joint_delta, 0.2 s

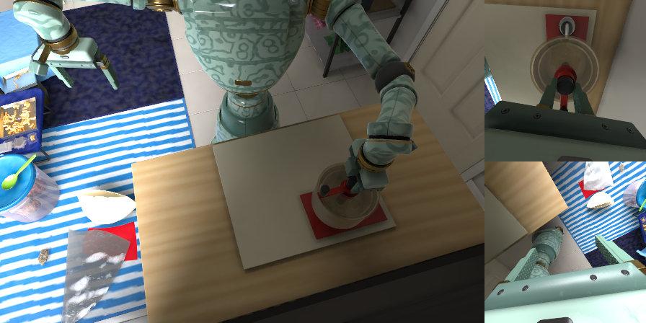R joints 138 66 -105 107 164 -136 93, 405 -354 374, 0 0 -100, 0 -100 0, 110. L joints 81 37 -48 73 131 -153 -170, 574 317 242, 0 -1 -100, 99 16 0, 31. Torso joints 333. Base. Camera 888 81 940, -45 -6 -89, -8 100 -3

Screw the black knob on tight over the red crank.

L496501506507492503499515 B500500500
